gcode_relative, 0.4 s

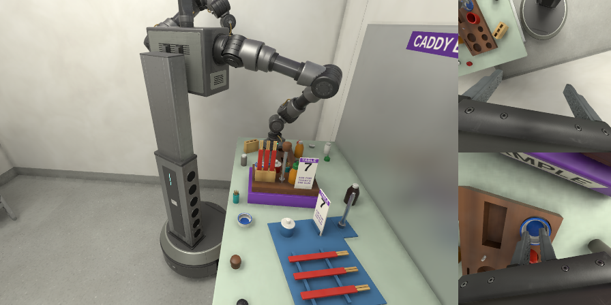R 183 -425 871, 0 -1 -100, -87 49 0, 16. L 315 -35 1299, 0 0 -100, 0 100 0, 110. Base. Camera -761 -817 1507, 70 50 -51, 58 -81 0

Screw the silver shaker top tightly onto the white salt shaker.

T1 G91 G1 X40.9 Y-12.4 Z30.0 A0.2 B0.1 C2.1 S16.4
